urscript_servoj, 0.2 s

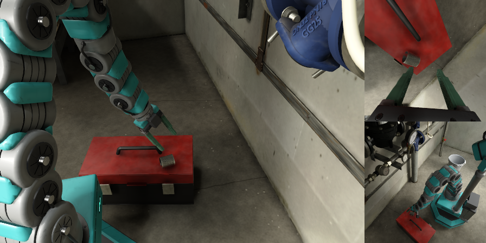R joints -63 10 0 34 92 -7 24, 358 362 281, 44 4 -90, 73 57 38, 58. Torso joints 100. Camera 292 -358 926, 13 77 -62, 98 -20 -4
servoj([-1.1070, 0.1759, -0.0049, 0.5882, 1.6022, -0.1249, 0.4202])
rq_move(71)
set_torso([0.100])

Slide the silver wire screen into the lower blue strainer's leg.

servoj([-1.1167, 0.1763, -0.0085, 0.5905, 1.5922, -0.1225, 0.2916])
